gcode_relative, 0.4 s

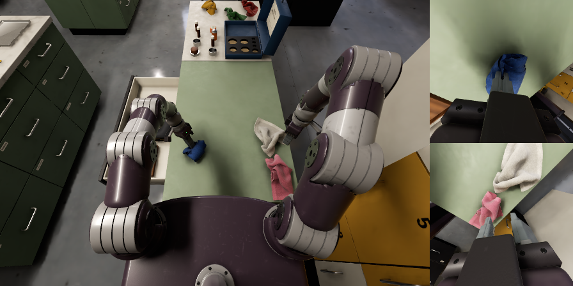R 434 -316 329, 0 0 -100, 77 -64 0, 41. L 490 119 166, -28 -37 -88, -55 -70 47, 4. Base. Head 0 60. Camera 10 -1 1024, 50 0 -87, 0 -100 0

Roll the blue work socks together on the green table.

T2 G91 G1 X2.4 Y3.7 Z-6.5 A4.8 B-3.3 C-0.1 S27.3
